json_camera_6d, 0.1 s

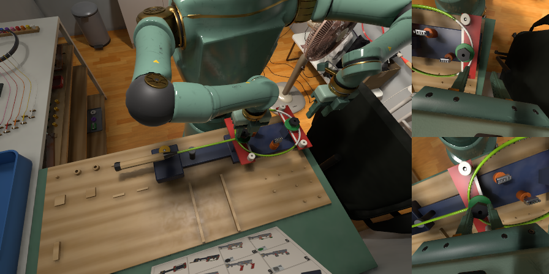R 135 -14 699, -3 49 87, 99 -13 11, 32. L 381 -81 680, -3 49 87, 98 -14 11, 47. Base. Camera 733, 3 -49 -87
{"right": {"position": [0.135, -0.014, 0.699], "rotation": [-0.167, -0.863, 0.477, 0.985, -0.132, 0.107], "gripper": 0.032}, "left": {"position": [0.381, -0.081, 0.680], "rotation": [-0.175, -0.861, 0.477, 0.984, -0.138, 0.112], "gripper": 0.047}, "base": [0.000, 0.000, 0.000]}

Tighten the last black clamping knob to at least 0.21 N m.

{"right": {"position": [0.135, -0.014, 0.700], "rotation": [0.350, -0.814, 0.463, 0.936, 0.322, -0.140], "gripper": 0.000}, "left": {"position": [0.381, -0.081, 0.680], "rotation": [-0.175, -0.861, 0.477, 0.984, -0.138, 0.111], "gripper": 0.047}, "base": [0.000, 0.000, 0.000]}
